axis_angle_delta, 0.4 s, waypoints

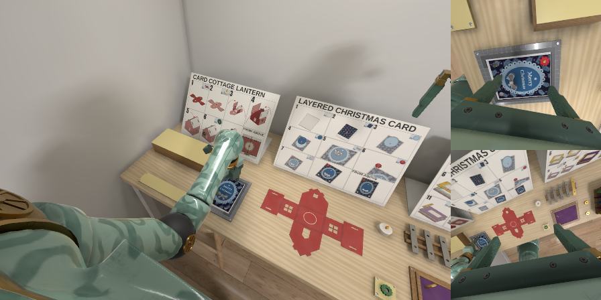R 604 -215 418, 0 0 -100, -17 -99 0, 110. L 476 235 47, -3 1 -100, 94 -34 -3, 94. Base. Head 29 46. Camera 107 39 659, 61 33 -72, 48 -88 0

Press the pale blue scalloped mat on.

right position: 0.0 0.0 0.1
left position: -1.1 -0.1 -0.3; rotation: 0.04 0.03 1.00 15.5
base: 0.0 0.0 0.0
